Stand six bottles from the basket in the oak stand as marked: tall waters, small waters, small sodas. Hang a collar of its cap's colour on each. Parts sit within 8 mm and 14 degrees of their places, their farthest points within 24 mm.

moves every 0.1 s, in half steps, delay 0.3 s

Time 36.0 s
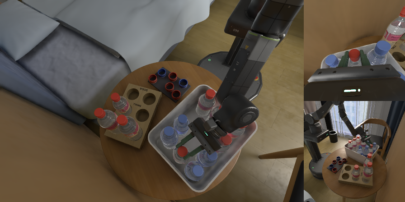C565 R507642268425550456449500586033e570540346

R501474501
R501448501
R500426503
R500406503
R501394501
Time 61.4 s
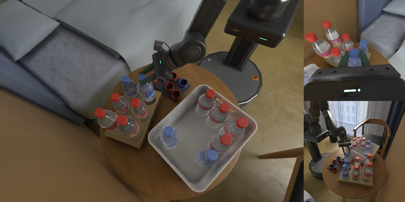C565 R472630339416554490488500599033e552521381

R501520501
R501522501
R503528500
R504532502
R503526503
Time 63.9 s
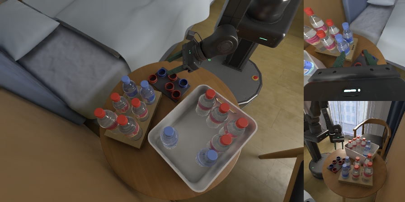C565 R504639360419558508510501599057e561517376

R520596539500510497500
R505598528500506497500
R495590521
R490576512
R493552507
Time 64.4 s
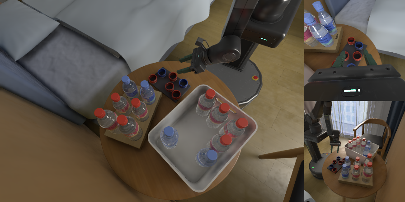C565 R513660371423561519524500597057e553531366

R496530504
R499512501
R500502500
hold
hold
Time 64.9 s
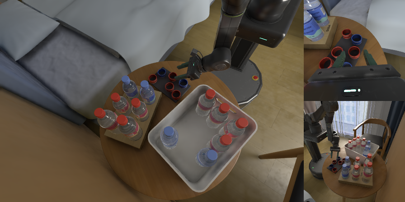C565 R511675373423561520525500597057e542550363

hold
R496508501
R487518504
R479530506
R476536506
R480532505
R487520504
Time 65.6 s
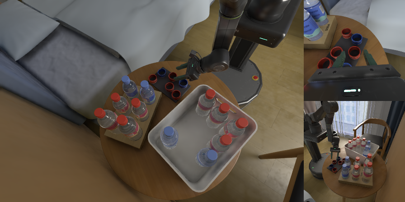C565 R509678374423561520525500597057e539554364

hold
hold
hold
R500500500499500501488
hold
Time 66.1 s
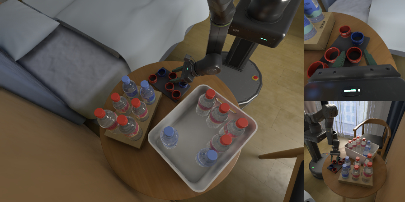C565 R505685375423561520525500597057e535559366

hold
hold
hold
hold
R501488501
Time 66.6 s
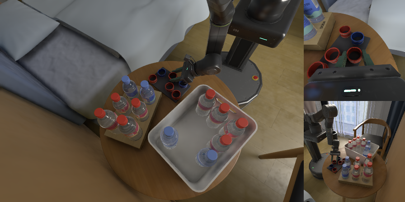C565 R505685375423561519525501597047e535559366

R501474501
R501454499
R499436496
R495416494
R489400491
R484396482500498500500
R478398477
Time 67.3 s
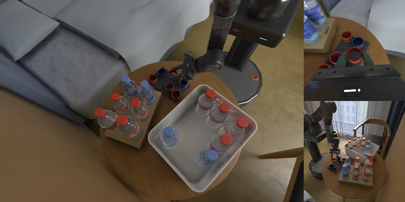C565 R504676374423561519525501597047e538550368

R470402471500496500500
R465406462501494501500
R458412454501492501500
R450420449500490500500
R443428444499488501500
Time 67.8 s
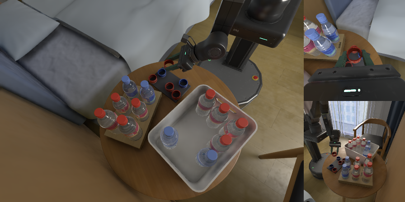C565 R499648369423561518523500597047e552524376

R439436437499488501500
R435446432500486500500
R432454429500484500500
R431462428499482501500
R429470427499482501500
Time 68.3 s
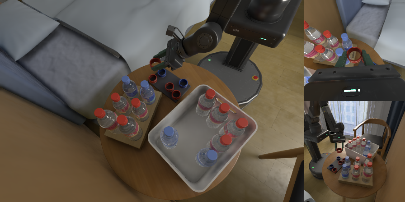C565 R484627354421561511513500599047e562513381

R426478426501484501500
R427482424500484503500
R427486424499486501500
R428490425500488500500
R427496424500488500500
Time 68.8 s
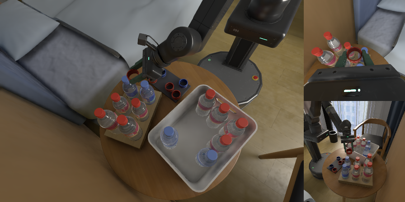C565 R461618331421561497496500600047e557521376

R428500425499490501500
R436500434499494501500
R447502446500496503500
R465504465501496501500
R480506481500498500500
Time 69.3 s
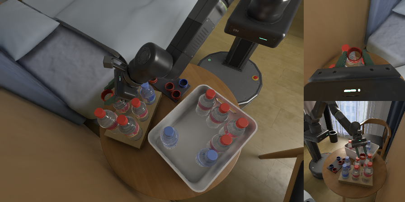C565 R442616312422561489486501599047e550534367

R493500493
R501500499
hold
hold
R501506501
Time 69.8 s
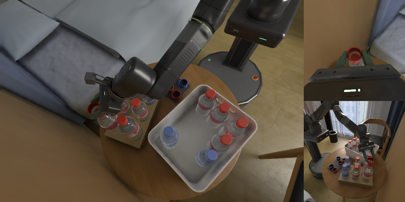C565 R433618303422561487484501599047e546546361

R500514503
R500518503
R501520501
R504524502
R504526502
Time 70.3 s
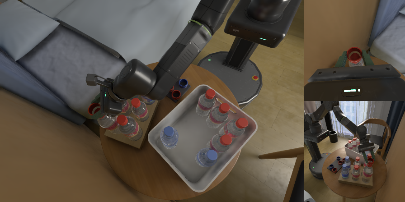C565 R433620303422561487484501599047e545547361

R501528501
R501530501
R503526500
R503516500500500500515
R503506500
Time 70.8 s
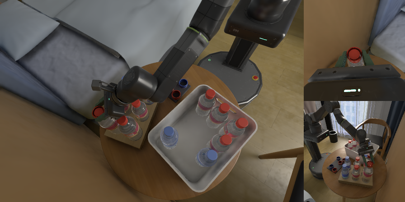C565 R433628303422561487484501599047e544550360

hold
hold
hold
hold
hold
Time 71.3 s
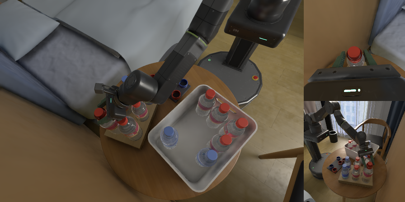C565 R433631303422561487484501599062e543553360

hold
R511486503
R521474508
R539464524
R558462545500502500500
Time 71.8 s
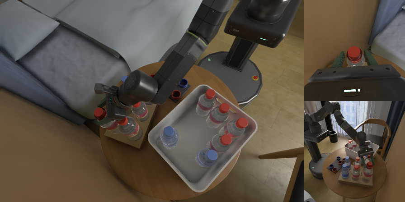C565 R433631303422561487484501599062e543553360

R568470565500504500500
R573482579500506500500
R575492586500508500500
R573498588500508500500
R570506590500508500500
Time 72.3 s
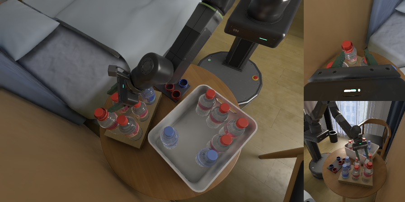C565 R447623314421561488486500599062e549536366

R569510592501510499500
R569516592501512499500
R566524589500512500500
R560536589500510500500
R558548586501510499500
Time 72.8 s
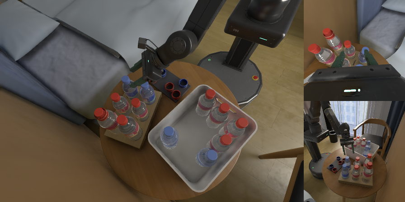C565 R468624341421561496495500600062e556517381

R549560580501510499500
R541574571500508500500
R532586561500506500500
R521594552500506500500
R508602539
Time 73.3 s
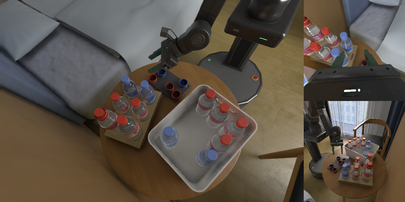C565 R481637361420561502503500600062e553517387

R502604528
R495594518
R493578510
R494554505
R499532501
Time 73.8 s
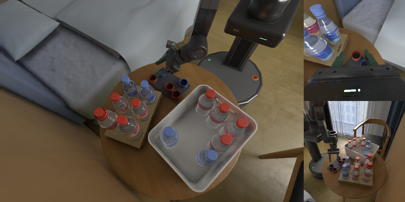C565 R484667373421561505506500600062e532541386

R500514500
hold
hold
hold
R494506500
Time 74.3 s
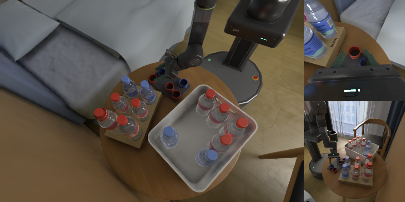C565 R483676373421561505506500600062e528550385

R487518501
R480532502
R474536502
R480530502
R489518502500500500484
R496508501
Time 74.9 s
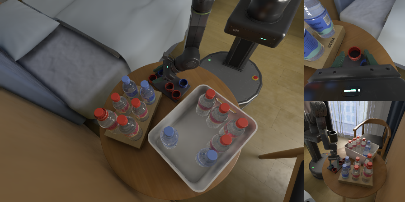C565 R479681373421561505506500600062e526554385

hold
hold
hold
hold
hold
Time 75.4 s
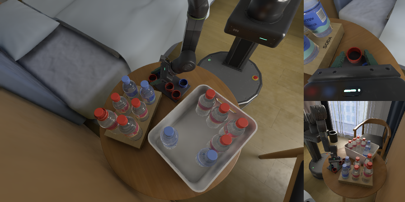C565 R476685374421561505506500600047e523559386

hold
R503490500
R503476500
R501456499
R500438497
R499420493
R498406489
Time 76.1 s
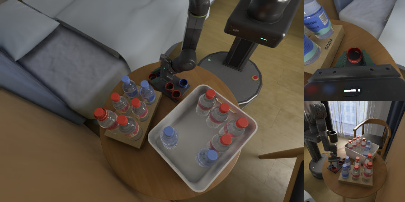C565 R476680373421561505506500600047e525554387

R498398483
R495398477500498500500
R493400469500496500500
R490404460500496500500
R489408450500494500500
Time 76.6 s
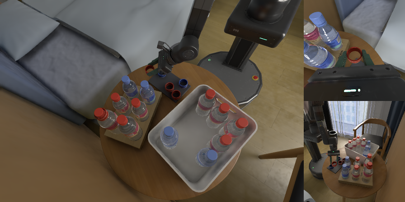C565 R475655369421561504505500600047e537532389

R487414441500492500500
R484422433499492501500
R482430424500490503500
R479440416501486501500
R479450410500484500500
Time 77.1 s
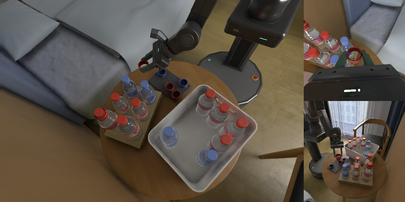C565 R471631355421561499499500600047e552517387

R478460406499484501500
R475468403499486501500
R474478401500486500500
R476484400500486500500
R476490400499488501500
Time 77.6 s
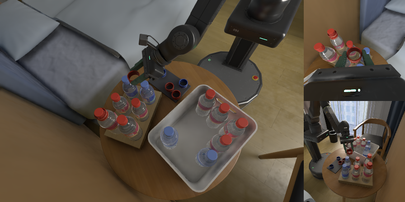C565 R465619332421561490487500599047e557516381

R477494401500490503500
R481498414501494501500
R484500430500496500500
R489502453
R493502474
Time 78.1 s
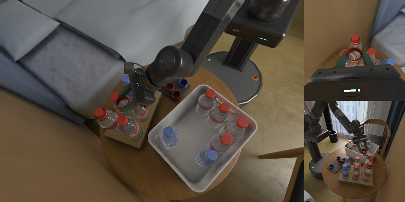C565 R458617304423561481476500597047e557527368

R499500490
R501498499
hold
hold
hold
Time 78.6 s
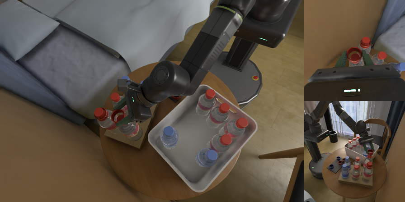C565 R455618295423561480475500597047e556534360

hold
hold
R501498501
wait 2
R501506501
R503516503500498500500
R503520503
R501520501
R501522501
R501526501
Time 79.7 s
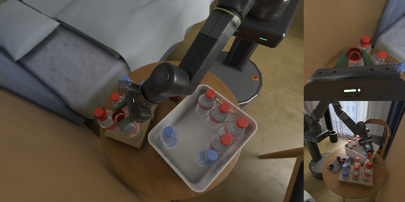C565 R455620295423561480474500597047e556535360

R503528500
R503532500
R501526501
R500516503500502500515
R503506503
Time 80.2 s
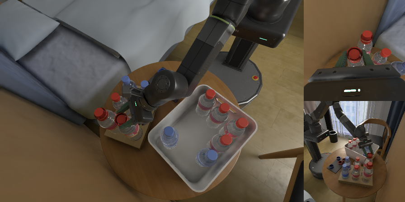C565 R455628295423561480474500597047e553539359

hold
hold
hold
hold
R508488503
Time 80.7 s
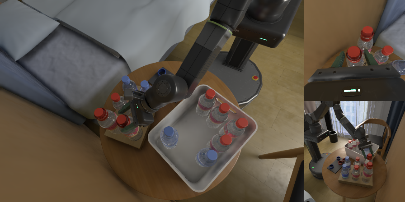C565 R455631295423561480475500597062e552541359

R518476508
R534466525
R546462547499502501500
R554470570500506500500
R556482584500508500500
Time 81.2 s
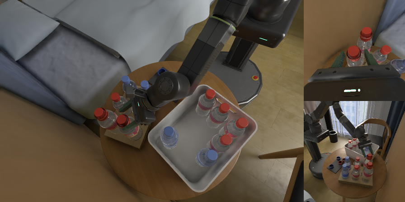C565 R459627298423561480475500597062e555536361

R556492593500510500500
R554496597500512500500
R553500598500516500500
R553504598501518499500
R551510600501518499500
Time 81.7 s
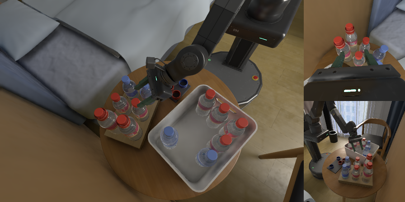C565 R473622317422560485482500598062e559522371

R549516600500518500500
R547524598500520500500
R546530597501520499500
R543540594501518499500
R539550589500516500500
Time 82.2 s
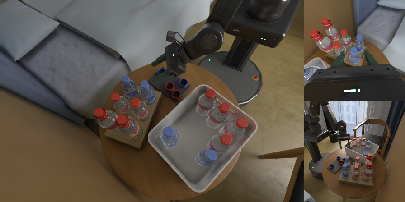C565 R486625344420560498497500600062e563512381

R531562583500514500500
R525574575500512500500
R519584564500510500500
R511590553501508499500
R503596541
